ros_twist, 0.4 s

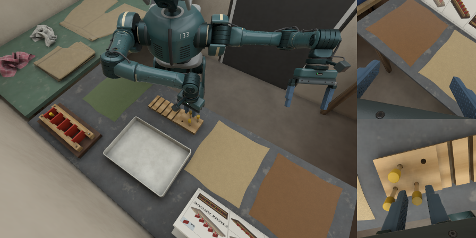R 383 114 872, -1 0 -100, -47 -88 0, 28. L 422 520 1050, 67 0 -74, 0 -100 0, 110. Base. Camera 815 136 1576, -49 -9 -87, -12 99 -4

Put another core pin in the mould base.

right_twist: {linear: {x: 0.001, y: 0.000, z: -0.007}, angular: {x: 0.00, y: 0.00, z: 0.00}}
right_gripper: {position: 0.028}
left_twist: {linear: {x: 0.000, y: 0.000, z: 0.000}, angular: {x: 0.00, y: 0.00, z: 0.00}}
left_gripper: {position: 0.110}
cmd_vel: {linear: {x: 0.000, y: 0.000}, angular: {z: 0.000}}
